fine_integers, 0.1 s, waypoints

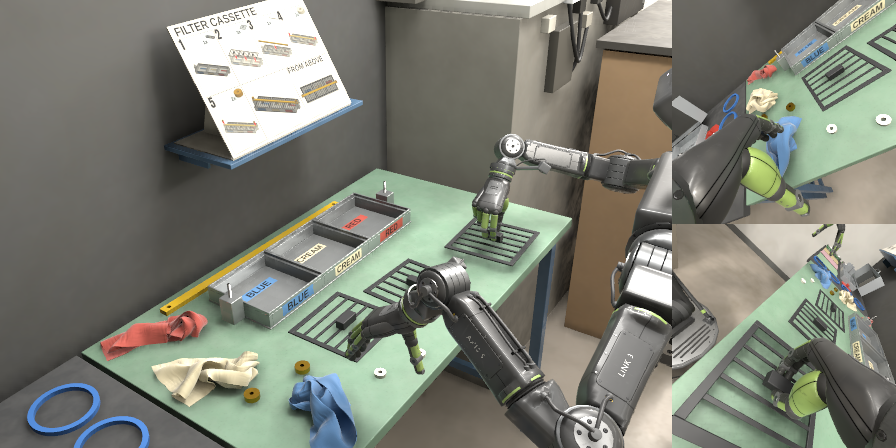R 462 -246 42, 0 0 -100, 5 100 0, 18, tips 16 31 124, 23 64 125, 6 64 125, -10 42 56, -22 42 51. L 424 410 131, 0 0 -100, -100 0 0, 96, tips 15 12 123, 21 -106 124, 4 -106 125, -13 -107 122, -28 -104 102. Base. Camera -14 1237 915, 48 -74 -48, -85 -52 -5
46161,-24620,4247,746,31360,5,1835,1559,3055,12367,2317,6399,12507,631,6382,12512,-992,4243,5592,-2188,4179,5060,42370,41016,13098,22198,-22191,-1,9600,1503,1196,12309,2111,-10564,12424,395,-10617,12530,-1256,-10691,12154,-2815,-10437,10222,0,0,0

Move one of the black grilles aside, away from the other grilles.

45712,-31121,4283,388,31426,-16,436,1627,3717,12190,2334,6135,12465,616,6131,12450,-1041,4190,5663,-2116,4085,5124,42389,41091,13082,22207,-22198,0,9600,1503,1196,12309,2111,-10564,12424,395,-10617,12530,-1256,-10691,12154,-2815,-10437,10222,-1,-1,1
